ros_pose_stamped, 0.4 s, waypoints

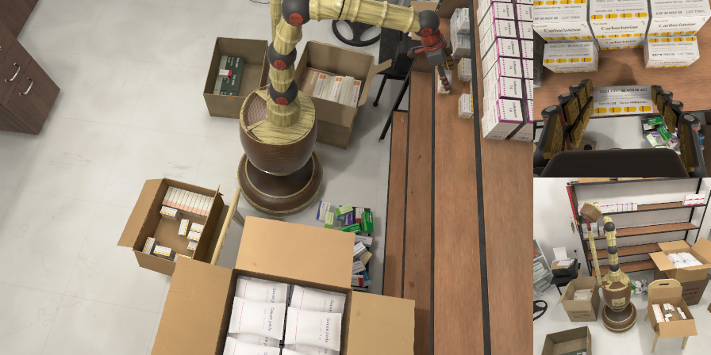R 649 10 1153, 55 -2 -83, -2 -100 1, 80. Base. Camera 212 -1007 2323, -12 39 -91, 98 18 -5
pose: {position: {x: 0.6491, y: 0.0104, z: 1.1528}, orientation: {x: 0.958, y: -0.008, z: 0.287, w: 0.007}}
gripper: {position: 0.0803}
base: {forward: 0.0000, left: 0.0000, turn_left: 0.000}

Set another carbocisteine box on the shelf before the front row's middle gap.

pose: {position: {x: 0.6859, y: 0.0096, z: 1.1317}, orientation: {x: 0.961, y: -0.009, z: 0.277, w: 0.003}}
gripper: {position: 0.0904}
base: {forward: 0.0001, left: 0.0000, turn_left: 0.000}
